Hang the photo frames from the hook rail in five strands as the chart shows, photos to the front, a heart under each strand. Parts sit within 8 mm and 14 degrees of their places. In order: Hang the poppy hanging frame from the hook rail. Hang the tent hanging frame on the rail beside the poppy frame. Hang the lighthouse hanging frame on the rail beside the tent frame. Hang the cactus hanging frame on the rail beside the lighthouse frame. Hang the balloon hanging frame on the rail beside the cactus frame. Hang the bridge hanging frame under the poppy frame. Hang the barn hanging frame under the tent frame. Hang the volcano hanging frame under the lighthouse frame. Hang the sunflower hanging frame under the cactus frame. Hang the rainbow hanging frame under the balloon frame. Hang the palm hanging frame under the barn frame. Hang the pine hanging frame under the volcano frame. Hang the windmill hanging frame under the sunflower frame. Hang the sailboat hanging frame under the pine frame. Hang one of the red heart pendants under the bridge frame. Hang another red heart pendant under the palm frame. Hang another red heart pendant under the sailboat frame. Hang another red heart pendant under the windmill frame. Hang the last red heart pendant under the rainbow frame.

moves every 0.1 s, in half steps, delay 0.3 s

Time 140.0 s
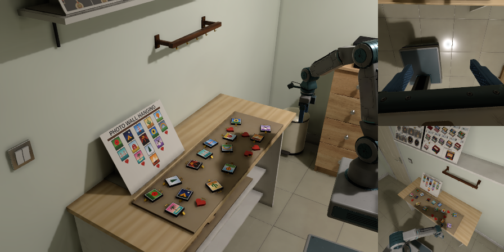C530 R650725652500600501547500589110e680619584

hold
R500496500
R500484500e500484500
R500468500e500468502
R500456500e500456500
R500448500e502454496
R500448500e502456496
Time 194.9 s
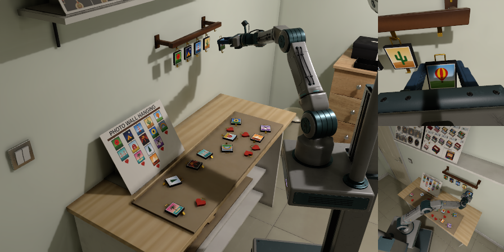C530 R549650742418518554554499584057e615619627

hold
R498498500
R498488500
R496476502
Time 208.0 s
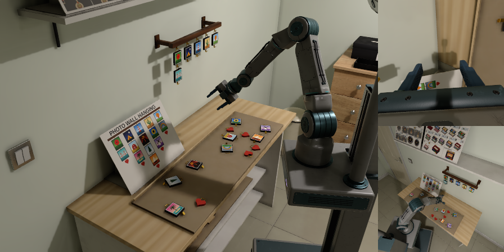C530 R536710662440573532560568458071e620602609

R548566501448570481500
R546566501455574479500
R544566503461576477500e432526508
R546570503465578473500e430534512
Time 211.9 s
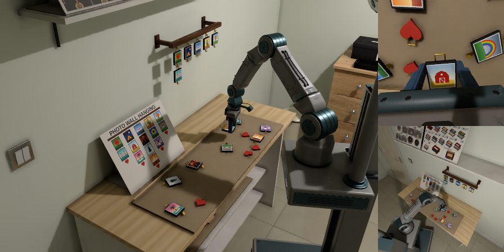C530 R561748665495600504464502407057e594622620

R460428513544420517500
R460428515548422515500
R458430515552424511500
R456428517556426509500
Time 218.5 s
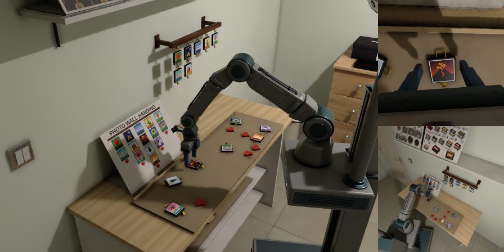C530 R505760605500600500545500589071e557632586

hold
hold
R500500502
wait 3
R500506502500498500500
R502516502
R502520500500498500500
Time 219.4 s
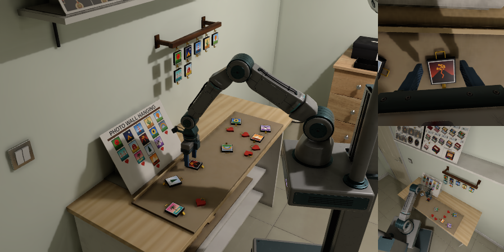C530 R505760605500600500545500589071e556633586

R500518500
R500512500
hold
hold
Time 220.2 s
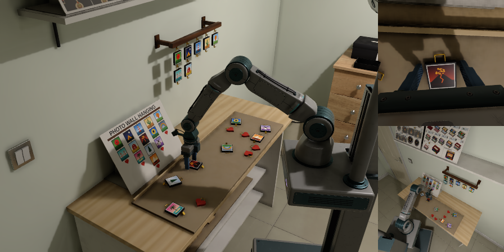C530 R505764606500600500543500590071e555636587

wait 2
R500482500
R502460504
R507428522504500502500
R515404542508502506500
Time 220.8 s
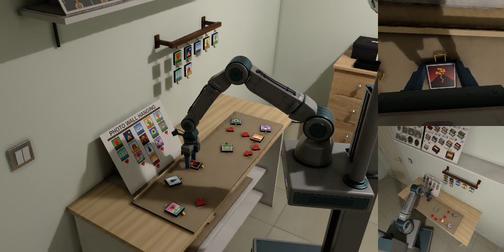C530 R505764606500600500543500590057e555636587

R522392567518504514500
R528394587527504523500
R529400601535506531500
R529404609537508535500
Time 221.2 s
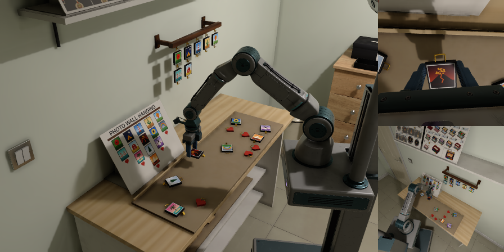C530 R507747612496600505544498590057e561626586

R529406611537508539500
R531408613535508541500
R531410615533508545500
R529410617529506547500
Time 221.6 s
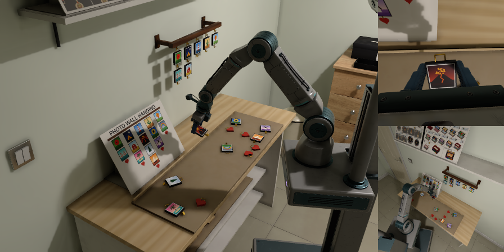C530 R513726634474592529550487585057e575610581

R527410617527502549500
R527410617525500549500e564488562
R523408615523496551500e556500564
R519408611521492551500
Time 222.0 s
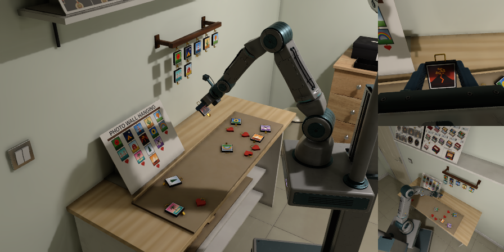C530 R519707658449570550559486579057e588602583

R517408612521490549500
R513408612519490545500
R501414602513490532500
R490422590509494520500
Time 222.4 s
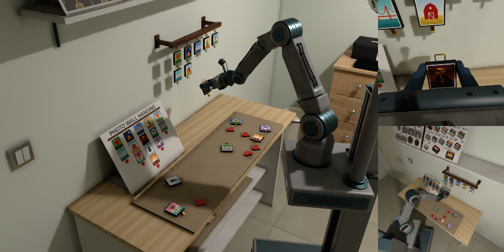C530 R525687682427539557560495580057e601601597

R480440562
R477462533502500502500
R486482512
R496494504
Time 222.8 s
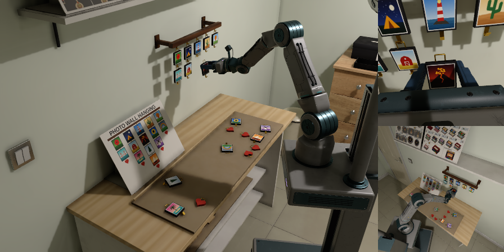C530 R524670703418518555556500583057e606606609

hold
R500500500
hold
hold
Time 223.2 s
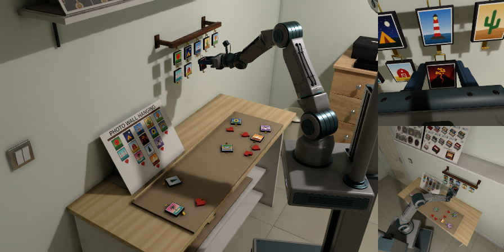C530 R522666706418517555556499583057e605607610

R500502498
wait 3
R492496504
R484492508
R480494509
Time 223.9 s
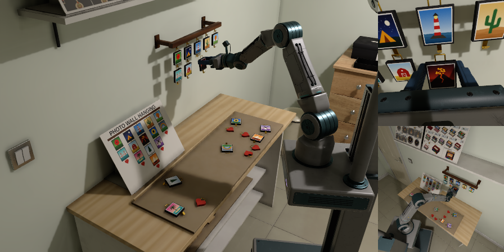C530 R522667705418518555556499583057e605607610

R484498512
R488502510502500502500
R490506508504500504500
R492508504506500510500
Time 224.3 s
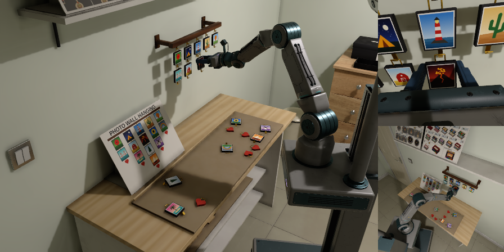C530 R519666707418518555556499583057e604608611

R492510504508500514500
R494508504510500514500
R496508504510500514500
hold
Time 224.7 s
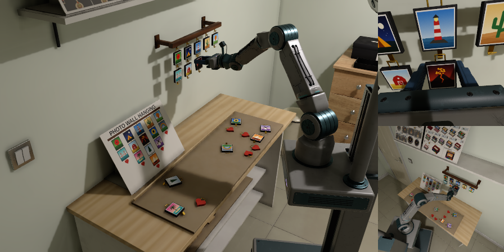C530 R517667709417512555556500583057e602610613

hold
R500498500
hold
hold
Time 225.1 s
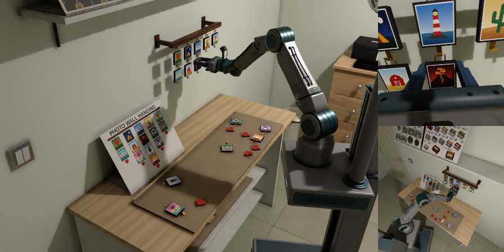C530 R516668709417502555555500583057e600614616

hold
R500500500500500500514
hold
hold
hold
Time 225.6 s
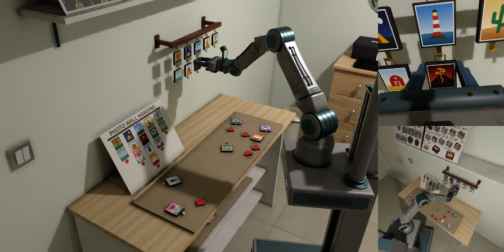C530 R516668709417503555555500583057e600614616

R508500494
R522500485
R549512477496502498500
R581538472490508496500
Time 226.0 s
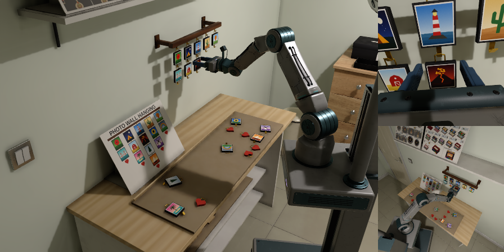C530 R516668709417503555555500583071e600614616

R599568481474520489500
R600596499455536479500
R594618512441550470500
R590630518435556466500
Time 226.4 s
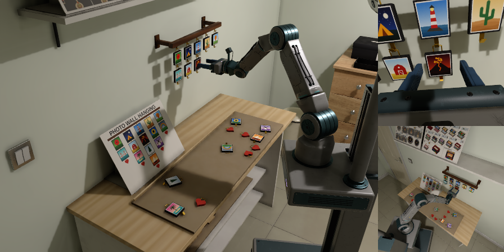C530 R526672705418506557557502582071e604610613

R585636520433554464500
R580640520431546464500
R574640520429540466500
R568636520425536472500
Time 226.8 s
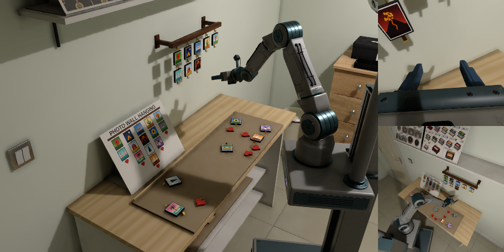C530 R546695707444544570582516555071e605607610

R560628514423536476500
R554622507423536478500
R540618503432530480500
R532616505450524485500
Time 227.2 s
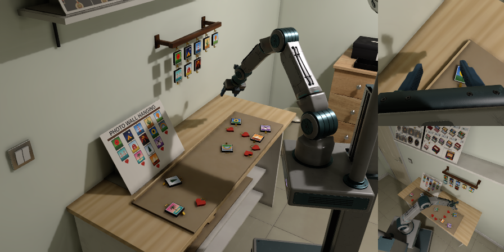C530 R561724711479585548597513519071e607618624

R522598505472516491500
R512570500490506496500
R504538500
hold
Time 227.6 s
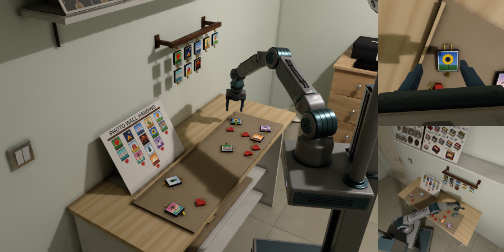C530 R571750713498600505600502492071e607647642

R500502502500500500500
hold
hold
R506504502
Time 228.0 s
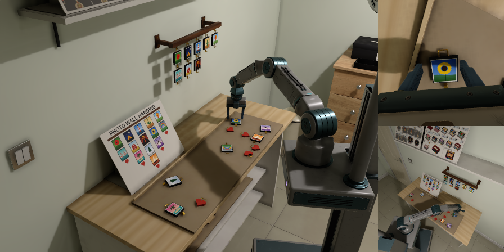C530 R572760713500600500599500489071e606656645

R512510502500502500500
R510518502
R504522500
R500514500
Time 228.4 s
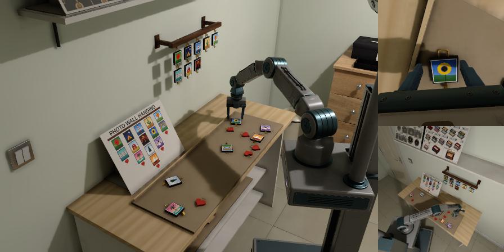C530 R573760713500600500599500489071e606657646

R500504500
hold
R500500500500500500478
hold
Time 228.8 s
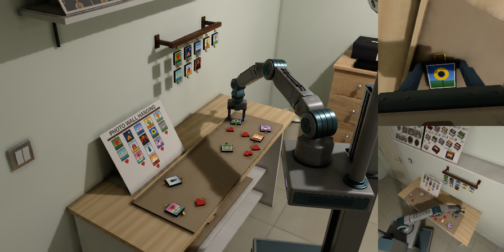C530 R574764714500600500599500488071e606659646

hold
hold
hold
hold
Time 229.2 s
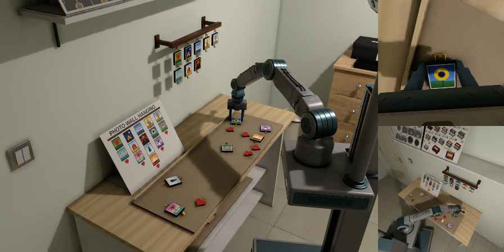C530 R574764714500600500599500488057e606659646

R500484498
R498462500502498500500
R494428502510494502500
R490402504522488505500
R482384512544478505500e511372446
R476378515564470508500e502364426
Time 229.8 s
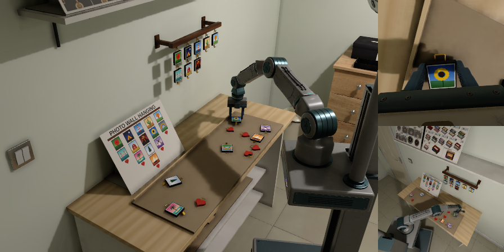C530 R574759714500600501599500489057e606656646

R466372515574466510500
R460368513574466512500
R450364513570464518500
R444362513561462524500
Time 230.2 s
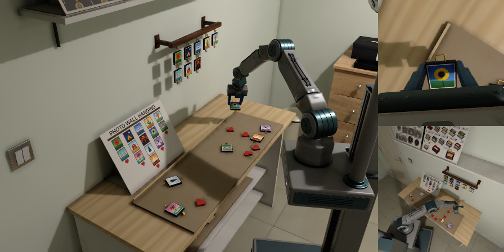C530 R570735717492593536599506508057e608632635

R438362512555454527500e529456465
R432364512551444531500e562472498
R428368512551436533500
R428374512549436531500
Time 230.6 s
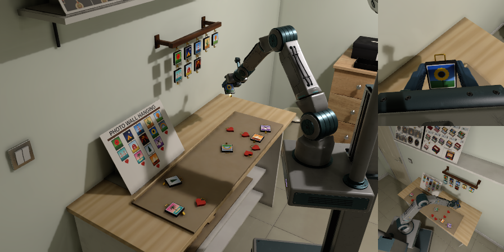C530 R559706719466564569592508538057e603613617

R430392514539448523500
R433410520528466517500
R449436523516482510500
R467462519
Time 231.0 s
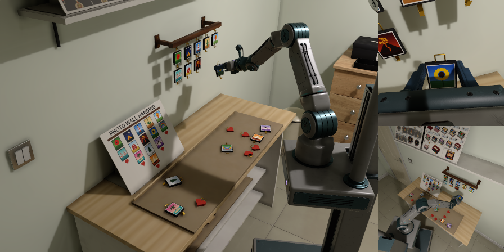C530 R544679721426528561565504576057e615610619

R486482512
R496494504
hold
hold
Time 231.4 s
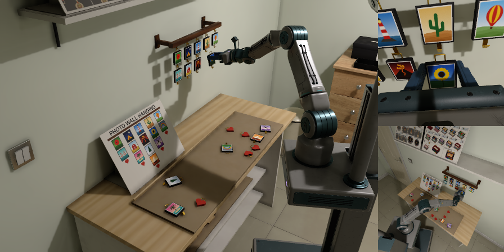C530 R534667725418518554555500583057e616614623

R492496504
R486494508
R482496510
R484500510
R488502508
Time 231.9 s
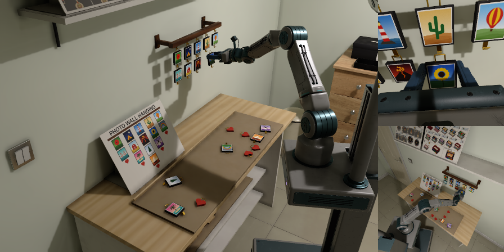C530 R534666725418518554555500583057e615614623

R490506506502500504500
R492508504506500510500
R492510504510500514500
R494508504512500514500
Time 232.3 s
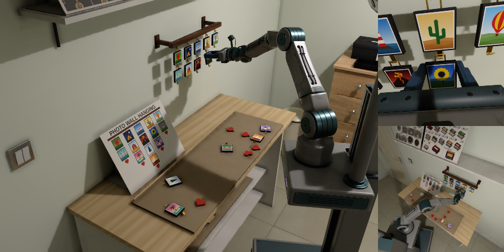C530 R530666727418518554555500583057e613616625

R496504504510500512500
R500504502506500508500
hold
R500500500
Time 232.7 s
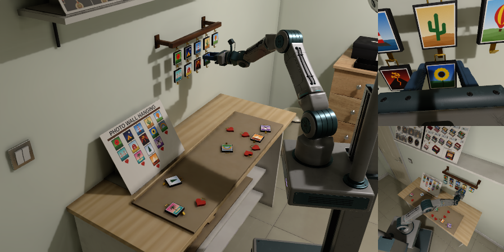C530 R529668728417507555555500583057e612620628

hold
R500500500500500500514
R500500500
hold
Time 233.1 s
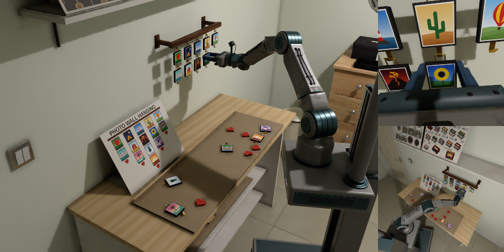C530 R529668728417503555555499583057e612622629

hold
R502500498
R514500488
R529502477
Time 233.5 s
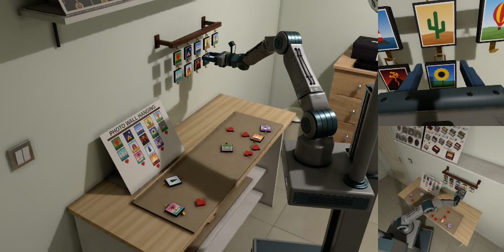C530 R529668728417503555555499583071e612622629

R547514449502502496500
R558534423506504488500
R555554403519506470500
R543570395531508453500
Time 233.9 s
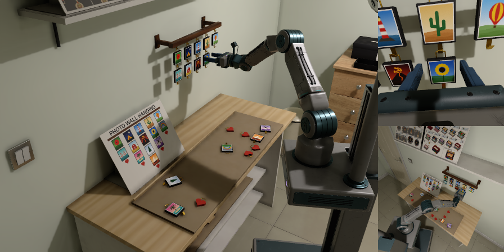C530 R533669725417503555555499583071e614619628

R531580399538510433500
R525582405538508421500
R520582409536504413500
R518582412532498411500
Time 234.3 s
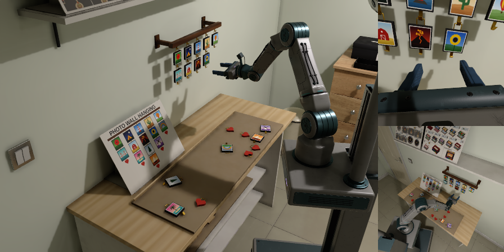C530 R543681705422514561556472578071e615609617

R516582414524490409500
R514580418518484408500
R512578420512476408500
R510578420506468410500
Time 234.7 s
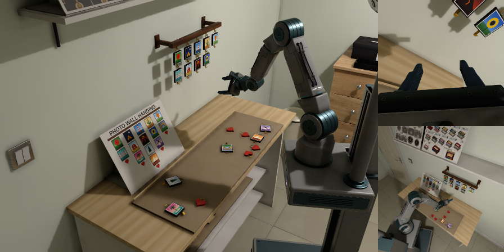C530 R548698686440541569524427564071e604602602

R510578420498460416500
R508578422490454420500
R508576426482448428500
R506574428472444437500
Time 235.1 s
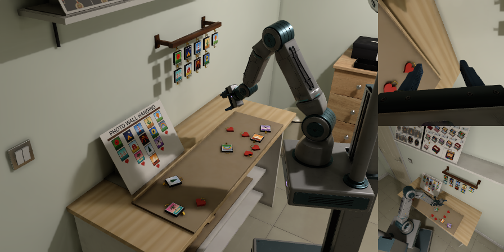C530 R550715669463567564462426556071e590602588

R508566434465446449500
R508560440463450457500e536514581
R504564438459452465500
R500574432457456473500
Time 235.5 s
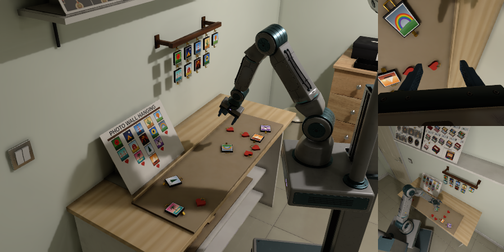C530 R552731653482589541415465539071e584605586

R502584438462464483500
R499590446470476489500
R499574466484488494500
R500550486
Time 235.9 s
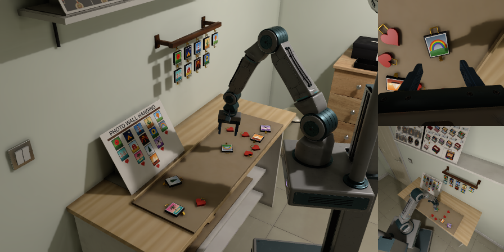C530 R553746640497599510401496512071e590610604

R500524496
R500508500
hold
hold
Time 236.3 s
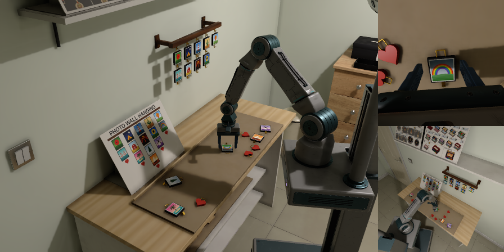C530 R553760634501600500400501504071e585621614

hold
hold
hold
R500498502
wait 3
R500508498
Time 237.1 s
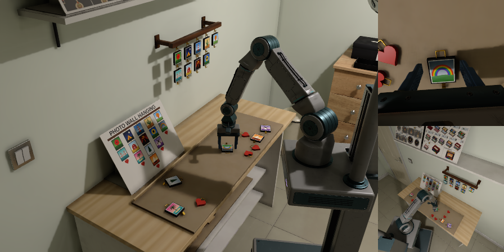C530 R553760634500600500400500504071e585622615

R500518496
R498522496
R498520498
R500512500
R500506500
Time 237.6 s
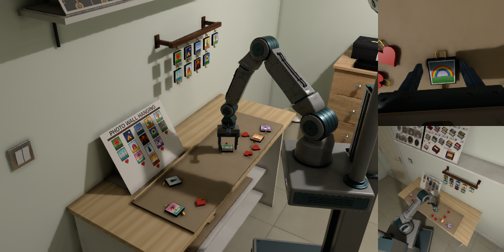C530 R553762634500600500400500504071e584623615

hold
R500500498500500500478
hold
R500498500
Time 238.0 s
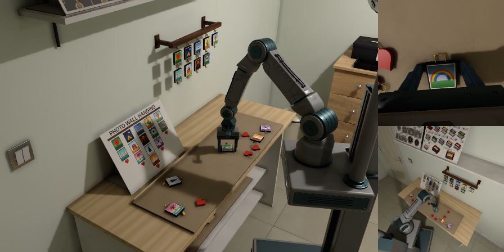C530 R553765634500600500400500504071e582625616

hold
hold
hold
R500482500
R502460506
